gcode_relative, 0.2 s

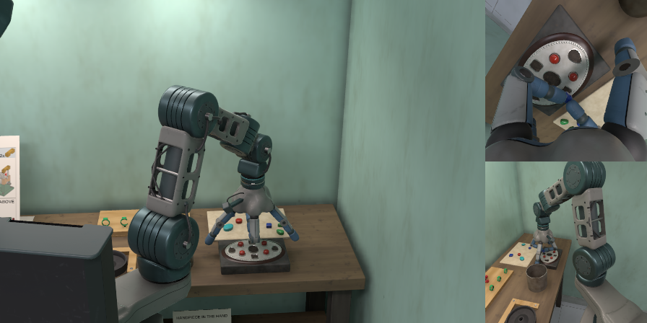R 491 -248 38, 0 0 -100, 97 23 0, 7, tips 0 -13 127, 109 0 149, 0 13 127, -110 0 149. Base. Camera -1012 -436 951, 90 13 -42, 14 -99 1

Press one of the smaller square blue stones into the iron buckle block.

G91 G1 X0.2 Y-0.2 Z-7.5 A0.1 B0.7 C0.0 S0.0
M100 (thumb) 0.0 1.0 -1.0
M100 (index) -3.4 0.0 2.7
M100 (middle) 0.0 -1.5 -1.5
M100 (ring) 3.2 0.0 1.3
